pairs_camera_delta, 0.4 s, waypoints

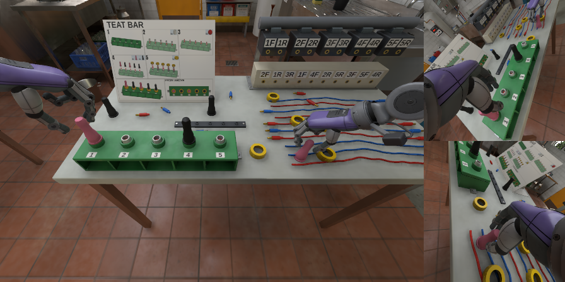R 285 13 488, 0 65 76, -79 -47 40, 32, tips 15 24 124, 24 71 125, 7 71 125, -10 40 66. L -281 -41 340, 0 64 76, -65 58 -49, 32, tips 15 -23 125, 23 -70 125, 6 -71 125, -10 -40 66. Base. Head 0 50. Camera 1245, 0 -64 -76

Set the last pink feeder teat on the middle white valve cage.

R: position x=+0 y=-1 z=+0 rotation rx=+0.4 ry=-0.3 rz=+0.3 grip=-1 thumb thumb_x=+0 thumb_y=+0 thumb_z=+1 index index_x=+0 index_y=+0 index_z=+0 middle middle_x=+0 middle_y=+1 middle_z=+0 ring ring_x=+0 ring_y=+0 ring_z=+0 | L: position x=-8 y=+7 z=+5 rotation rx=+0.0 ry=-0.3 rz=+0.0 grip=-1 thumb thumb_x=+0 thumb_y=+0 thumb_z=+0 index index_x=+0 index_y=+0 index_z=+0 ring ring_x=+0 ring_y=+0 ring_z=-1 | base forward=+0 left=+0 turn_left=+0.0
